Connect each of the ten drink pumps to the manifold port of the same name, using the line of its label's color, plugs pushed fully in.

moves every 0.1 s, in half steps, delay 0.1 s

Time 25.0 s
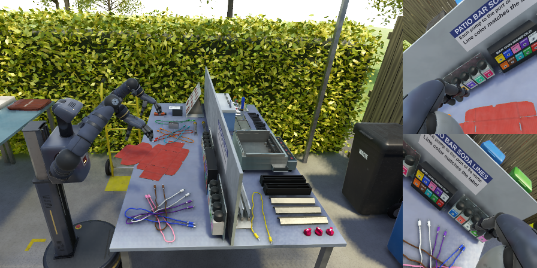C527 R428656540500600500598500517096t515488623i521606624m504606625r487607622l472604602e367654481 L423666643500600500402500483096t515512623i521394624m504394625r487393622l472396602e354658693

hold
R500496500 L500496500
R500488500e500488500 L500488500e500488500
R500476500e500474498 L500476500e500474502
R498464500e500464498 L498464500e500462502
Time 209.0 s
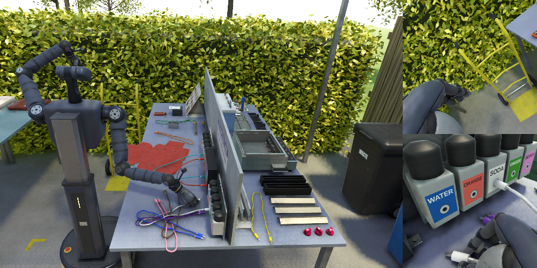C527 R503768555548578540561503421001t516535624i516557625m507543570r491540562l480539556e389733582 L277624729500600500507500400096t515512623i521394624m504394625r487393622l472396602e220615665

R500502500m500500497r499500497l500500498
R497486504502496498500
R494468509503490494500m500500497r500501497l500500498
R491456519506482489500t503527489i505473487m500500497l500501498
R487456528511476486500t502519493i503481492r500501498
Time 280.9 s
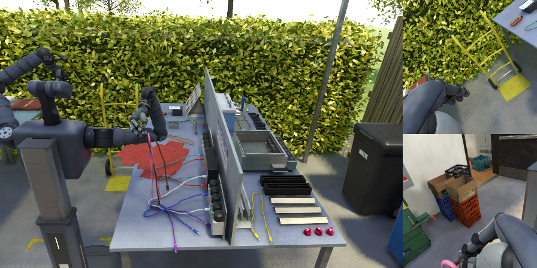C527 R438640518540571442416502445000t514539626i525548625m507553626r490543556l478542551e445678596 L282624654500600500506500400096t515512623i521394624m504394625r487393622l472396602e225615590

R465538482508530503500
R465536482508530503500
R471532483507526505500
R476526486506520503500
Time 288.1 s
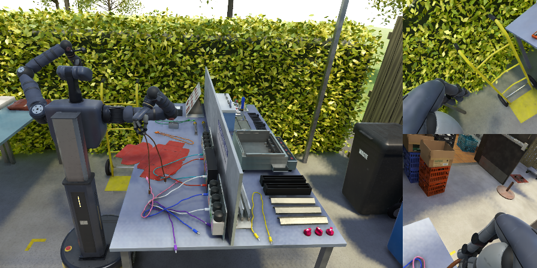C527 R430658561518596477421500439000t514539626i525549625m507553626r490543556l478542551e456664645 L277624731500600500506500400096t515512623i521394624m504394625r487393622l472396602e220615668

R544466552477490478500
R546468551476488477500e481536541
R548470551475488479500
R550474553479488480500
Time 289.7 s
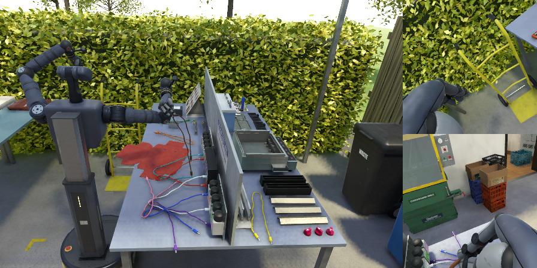C527 R466645593558571460444500417000t514539626i525549625m507553626r490543556l478542551e441683669 L277624731500600500506500400096t515512623i521394624m504394625r487393622l472396602e220615668

B513500500
B525500500
B537500500
B547500501
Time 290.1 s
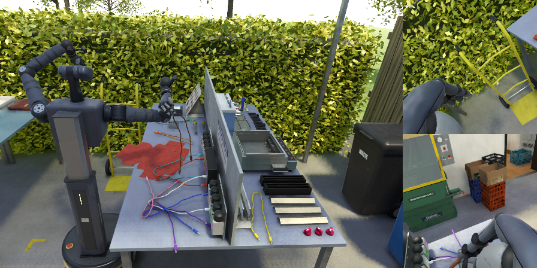C527 R466645599558571461444501417000t514539626i525549625m507553626r490543556l478542551e441683675 L277623737500600501506501400096t515512623i521394624m504394625r487393622l472396602e220615673

B555500501
B560500501
B562500501
B560500501
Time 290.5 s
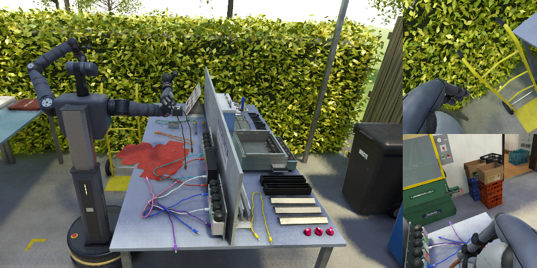C527 R464645626558571461444500417000t514539626i525549625m507553626r490543556l478542551e439683698 L275624764500600500507500400096t515512623i521394624m504394625r487393622l472396602e218616697

B557500500
B551500500
B543500500
B532500500
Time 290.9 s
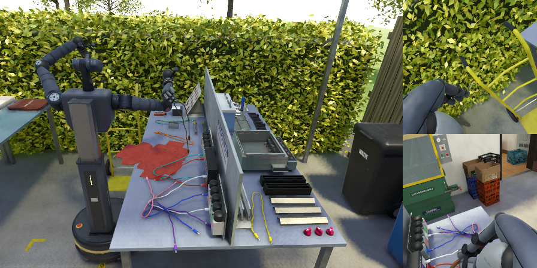C527 R462645649558571460444500417000t514539626i525549625m507553626r490543556l478542551e438683724 L273624786500600500507500400096t515512623i521394624m504394625r487393622l472396602e216615722

B520500500
B508500500
hold
hold
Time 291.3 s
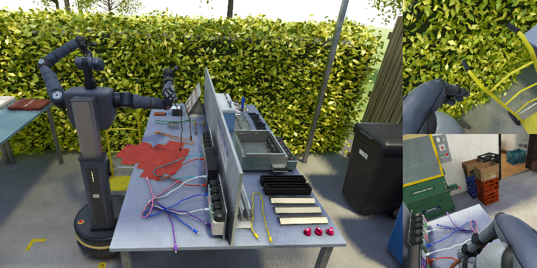C527 R462645659558571460444500417000t514539626i525549625m507553626r490543556l478542551e437683734 L273624796500600500507500400096t515512623i521394624m504394625r487393622l472396602e216615732

hold
hold
hold
hold
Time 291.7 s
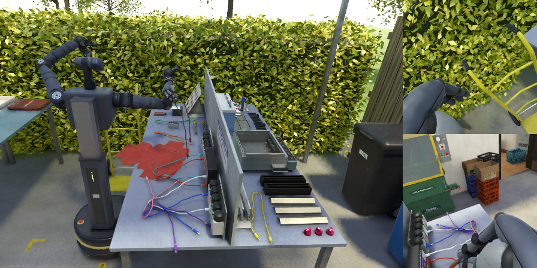C527 R462645658558571461444500417000t514539626i525549625m507553626r490543556l478542551e437683733 L273624795500600500507500400096t515512623i521394624m504394625r487393622l472396602e216615732

hold
hold
hold
hold
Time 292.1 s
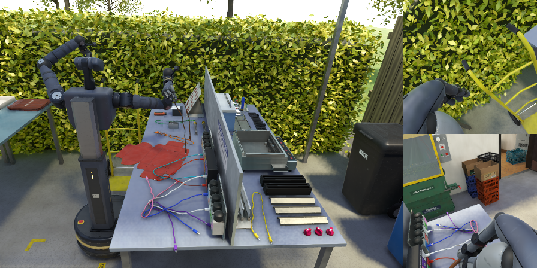C527 R462645657558571461444500417000t514539626i525549625m507553626r490543556l478542551e437683734 L273624795500600500507500400096t515512623i521394624m504394625r487393622l472396602e216615732

R507504528500498500500
R517508554500496500500e469512535
R524510573500494500500e457510549
R526512584500494500500e448506556
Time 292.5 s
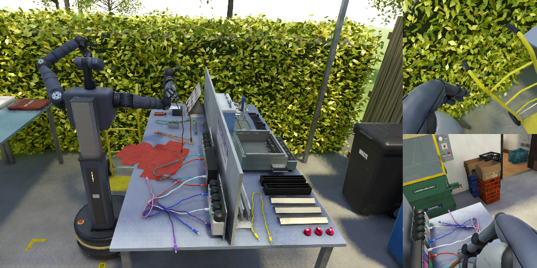C527 R464647665559571462446500416000t514539626i525549625m507553626r490543556l478542551e434684737 L273624795500600500507500400096t515512623i521394624m504394625r487393622l472396602e216615732

R528512586500492500500e446504554
R528512586500492498500e445502549
R526514584500492498500e445496545
R528514584500492500500e446490543
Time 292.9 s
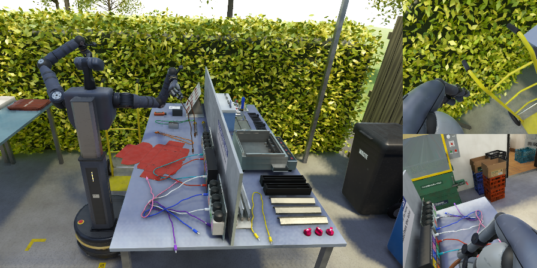C527 R470649685562571465450500413000t514539626i525549625m507553626r490543556l478542551e422685748 L273624795500600500507500400096t515512623i521394624m504394625r487393622l472396602e216615732

R528514586500494500500e449488538
R524520581500494500500e461500524
R518546558502494500500
R511570532
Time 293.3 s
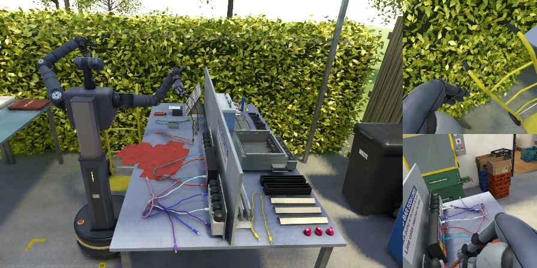C527 R476654703563571467455499411000t514539626i525549625m507553626r490543556l478542551e411684756 L273624795500600500507500400096t515512623i521394624m504394625r487393622l472396602e216615732

R491578503502498502500
R473578479503498507500
R459570465505500509500
R450562459507504509500
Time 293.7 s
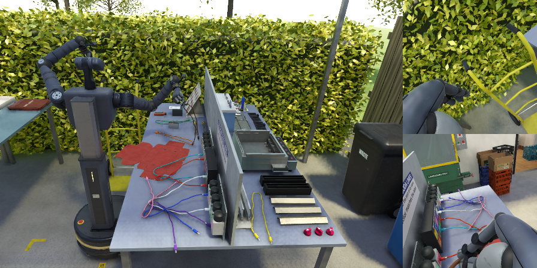C527 R473672703561573470456500410000t514539626i525549625m507553626r490543556l478542551e404696755 L273624795500600500507500400096t515512623i521394624m504394625r487393622l472396602e216615732

R447558456507506509500
R445556454506506511500
R445554454506508511500
R447556454504510511500
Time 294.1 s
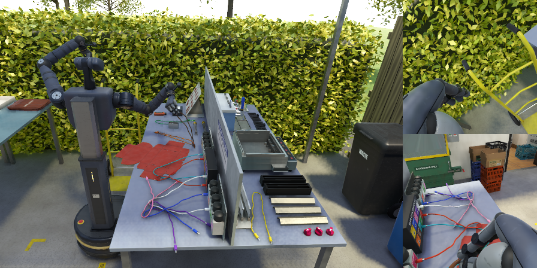C527 R461685693554579471453501412000t514539626i525549625m507553626r490543556l478542551e396704753 L273624795500600500507500400096t515512623i521394624m504394625r487393622l472396602e216615732

R449558457503516507500
R450562459503522505500
R450564461502526502500
R452564461502528502500
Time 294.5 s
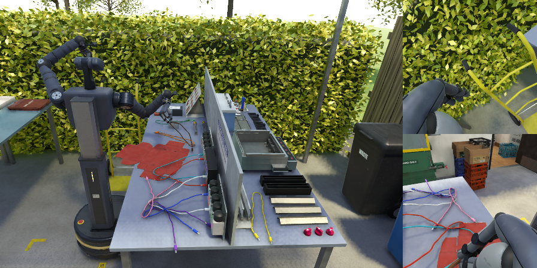C527 R449699683547582466441500419000t514539626i525549625m507553626r490543556l478542551e389712750 L273624795500600500507500400096t515512623i521394624m504394625r487393622l472396602e216615732

R454566463502528502500
R452566463500528502500e467514494
R452566461502528502500e466500506
R454566463504526503500e475500502
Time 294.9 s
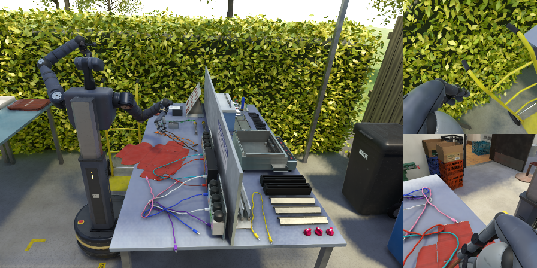C527 R438714674537583458425500434000t514539626i525549625m507553626r490543556l478542551e382718747 L273624795500600500507500400096t515512623i521394624m504394625r487393622l472396602e216616732

R458568464505518505500e478494508
R459572465507508507500e479496506
R461574467513500508500
R463574467514494511500
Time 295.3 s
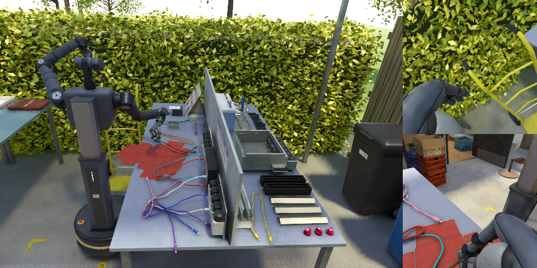C527 R428730666529586458418499442000t514539626i525549625m507553626r490543556l478542551e376717748 L273624795500600500507500400096t515512623i521394624m504394625r487393622l472396602e216616732

R465576468514492513500
R465576468516492513500
R465576468516492511500e497504493
R467574468514492511500e501504496
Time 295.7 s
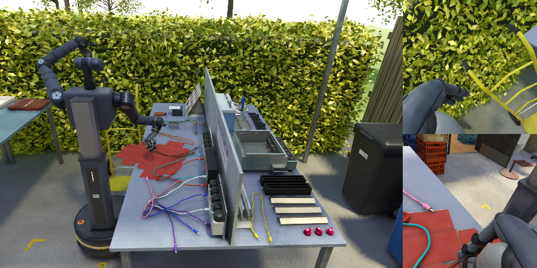C527 R421745660524592469422499438000t514539626i525549625m507553626r490543556l478542551e371722744 L273624795500600500507500400096t515512623i521394624m504394625r487393622l472396602e216616732

R470570472512494510500
R474564475510494510500
R484552485507496505500e503504494
R493538495504500503500e514490511
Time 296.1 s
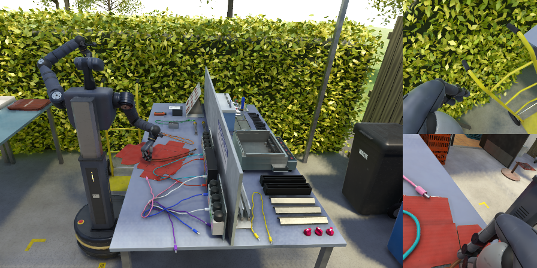C527 R414763653518596480425500433000t514539626i525548625m507553626r490543556l478542551e370724741 L273624795500600500507500400096t515512623i521394624m504394625r487393622l472396602e216616732

R498520500e512490510
hold
hold
hold
Rm499489495
